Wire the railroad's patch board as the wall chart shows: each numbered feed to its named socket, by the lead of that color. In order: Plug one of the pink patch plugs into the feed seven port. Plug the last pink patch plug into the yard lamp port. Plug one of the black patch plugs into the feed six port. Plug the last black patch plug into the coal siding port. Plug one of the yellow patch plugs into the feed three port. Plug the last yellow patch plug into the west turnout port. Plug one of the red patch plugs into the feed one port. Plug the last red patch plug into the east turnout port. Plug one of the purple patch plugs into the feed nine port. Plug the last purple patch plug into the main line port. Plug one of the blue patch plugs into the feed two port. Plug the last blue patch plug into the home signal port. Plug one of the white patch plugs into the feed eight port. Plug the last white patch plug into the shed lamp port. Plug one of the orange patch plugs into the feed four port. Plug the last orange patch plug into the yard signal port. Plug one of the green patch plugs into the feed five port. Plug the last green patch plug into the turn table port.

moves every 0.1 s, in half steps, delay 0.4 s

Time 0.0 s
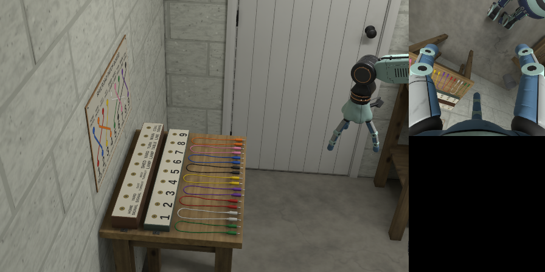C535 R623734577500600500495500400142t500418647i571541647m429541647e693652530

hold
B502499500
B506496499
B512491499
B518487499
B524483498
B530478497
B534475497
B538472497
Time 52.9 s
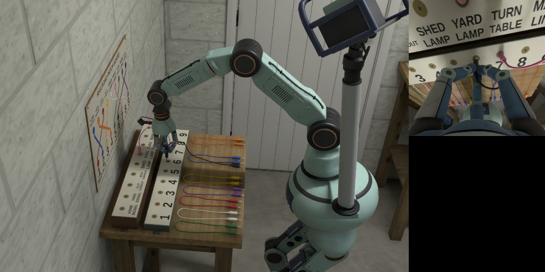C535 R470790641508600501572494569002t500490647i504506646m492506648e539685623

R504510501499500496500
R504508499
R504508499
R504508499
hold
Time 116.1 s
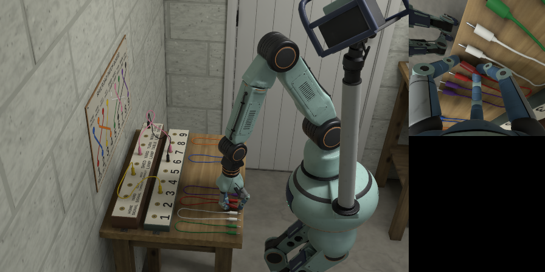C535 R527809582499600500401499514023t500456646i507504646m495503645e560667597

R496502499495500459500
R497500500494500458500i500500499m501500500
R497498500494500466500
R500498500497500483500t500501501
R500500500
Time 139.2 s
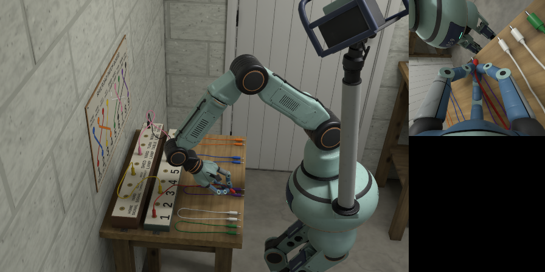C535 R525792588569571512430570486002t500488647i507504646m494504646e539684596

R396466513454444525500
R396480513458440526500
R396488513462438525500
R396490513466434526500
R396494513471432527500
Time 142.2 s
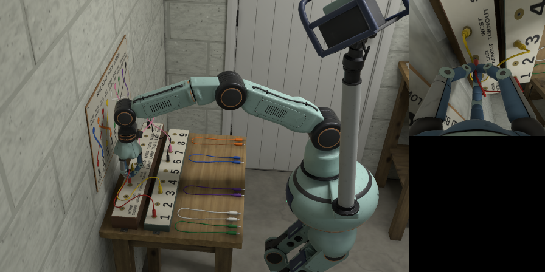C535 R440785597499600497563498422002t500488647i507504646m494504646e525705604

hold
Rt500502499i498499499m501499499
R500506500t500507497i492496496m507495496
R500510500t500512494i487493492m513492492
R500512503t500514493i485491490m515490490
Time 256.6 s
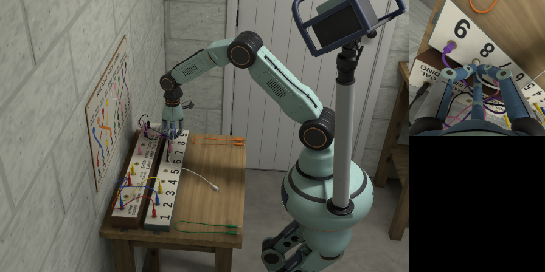C535 R475795671499600497506497400001t500491647i506505645m494506646e539685639

Rt500511494i490493493m511492493
R500504500499500499500t500512494i489492492m512491492
R501502499
R501500499t500513493i487491491m514490490
R501498499t500514492i486491490m515489489
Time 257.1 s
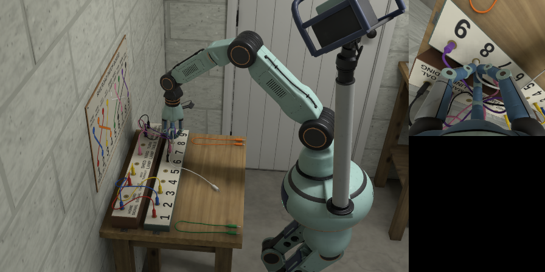C535 R475795671499600497506497400001t500491647i506505646m493506646e539684639

hold
hold
Rt500496499i504502500m496502500
hold
Rt500495499
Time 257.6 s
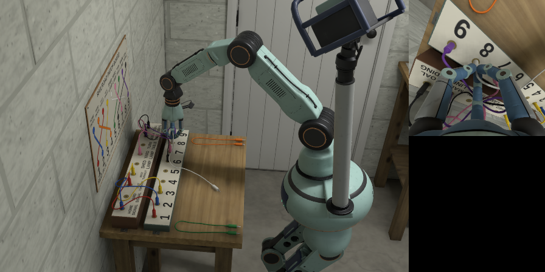C535 R475795671499600497506497400001t500491647i506505646m494506646e539684639

R500498500t500495499i504502500m497502500
Rt500495499i504502500m496502500
Rt500495500i504502501m497501501
Rt500493501
Rt500492501i501500501m499499501
Rt500492501
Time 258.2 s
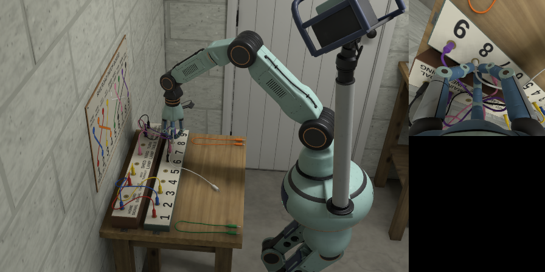C535 R475795671499600497506497400010t500485646i509507645m490508646e539684639

Rt500492501
Rt500491501
Rt500491500
Rt500491500
Rt500491500
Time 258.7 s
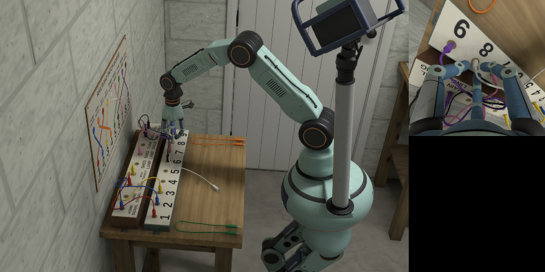C535 R475795671499600497506497400021t500475646i513508646m487508647e539684639

Rt500490500
hold
hold
R500492500
R500482500
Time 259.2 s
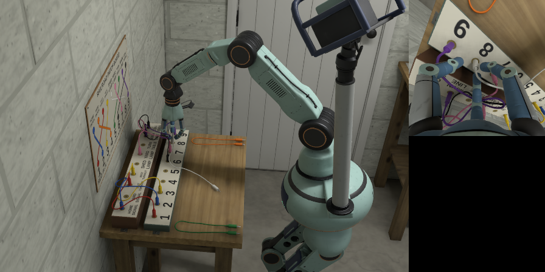C535 R475795671499600497506497400029t500462647i513508646m487508647e539684639

R500460500
R499440501
R500428500
R500424497500504497500
R504444493500514497500
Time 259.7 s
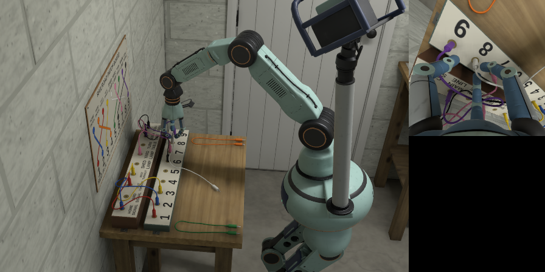C535 R475793671499600497506497400034t500456647i513508646m487508647e540683638

R503474494500512500500
hold
R500502500
hold
R500500500
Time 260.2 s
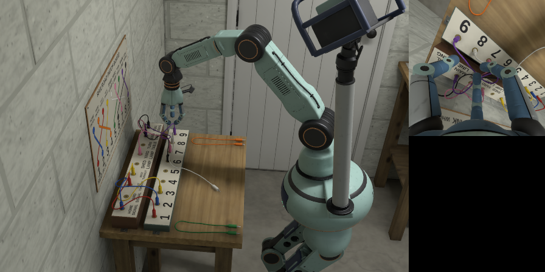C535 R476775670500600497502497400034t500455647i513508646m487508647e545677635

R500496500
R500494500
R503492497500506500500
R506494494500516500500
R512496484501536499500
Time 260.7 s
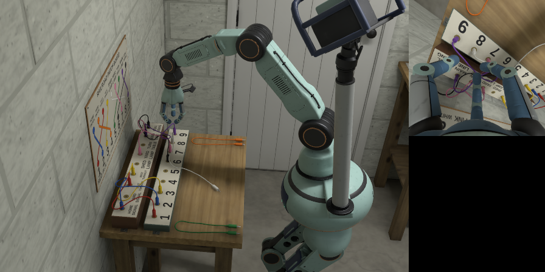C535 R476775670499600497500497400034t500455647i513508646m487508647e546676635

R521496473501558499500
R532496458503572497500
R542498448503576497500
R550498434503578497500
R555498428500578497500
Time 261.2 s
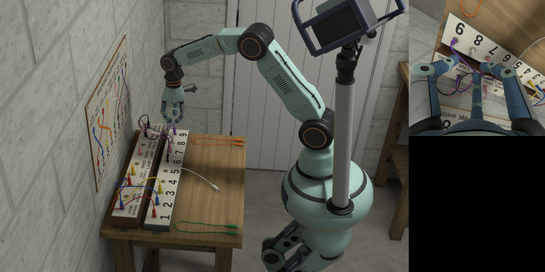C535 R477773668499600497486497401034t500455647i513508646m487508647e548675634

R555500426500576497500
R553504426500574497500
R551506424501574499500
R551508424501574499500
R548510427501570499500
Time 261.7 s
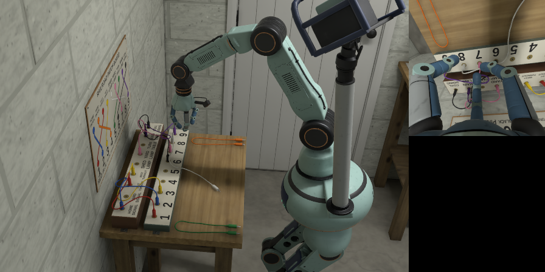C535 R489773653500600500425500433034t500455647i513508646m487508647e557666625

R544512426501570499500
R541514426500568500500
R538516429499568501500
R534520439499570501500
R529524447500572503500
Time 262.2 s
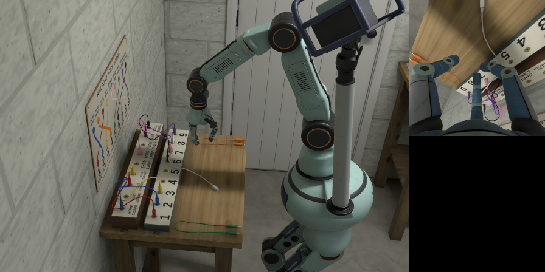C535 R503775633501600501400501496034t500455647i513508646m487508647e568659617

R521536459500568503500
R515550467499558504500
R507562479499538504500
R501570490499518501500
R501568499500506500500
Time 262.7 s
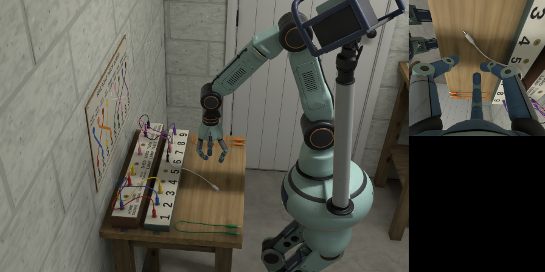C535 R512780615501600502418500557034t500455647i513508646m487508647e574657612

R503556503500504500500
R504538504
R504524504
R503512503
hold
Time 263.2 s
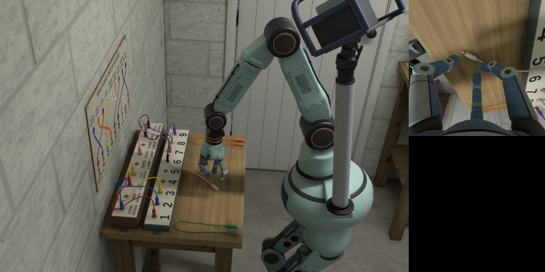C535 R514796610499600502439498579034t500455647i513508646m487508647e562661611

hold
R499510501
R499520504500498500500
R499524504
R499522501
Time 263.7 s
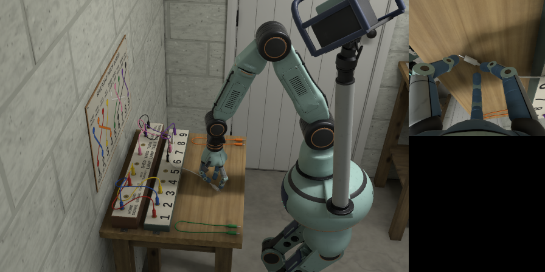C535 R515802611499600502440498580034t500455647i513508646m487508647e557664611

R500518500
R500512500
hold
hold
Ri497498500m503498500
